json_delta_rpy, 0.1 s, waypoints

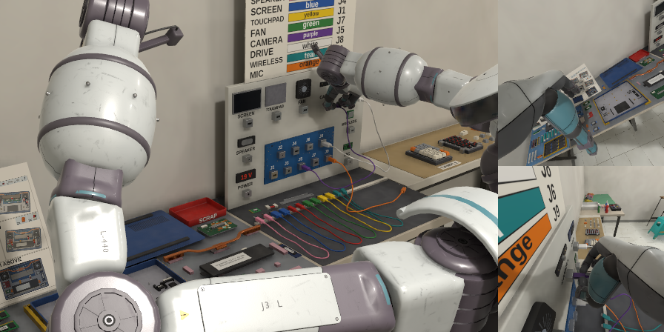R 1034 -536 245, 54 -7 -84, -18 -98 -4, 0, tips 23 43 133, 28 69 136, 9 56 78. L 607 461 483, 0 0 -100, -100 0 0, 119, tips 21 14 152, 30 -130 154, 6 -130 154. Base. Camera -397 959 887, 72 -58 -38, -63 -78 1

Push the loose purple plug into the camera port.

{"right": {"position": {"x": 6.1, "y": -0.5, "z": -1.8}, "rotation": {"roll": 1.0, "pitch": -1.3, "yaw": 2.0}, "thumb": {"thumb_x": 4.3, "thumb_y": 20.0, "thumb_z": -11.1}, "index": {"index_x": 3.3, "index_y": -18.4, "index_z": -11.4}, "middle": {"middle_x": 0.0, "middle_y": -0.9, "middle_z": 0.8}}, "left": {"position": {"x": 1.6, "y": -0.7, "z": -0.6}, "rotation": {"roll": 0.0, "pitch": 0.1, "yaw": 0.0}}, "base": {"forward": 0.1, "left": 0.0, "turn_left": 0.0}}
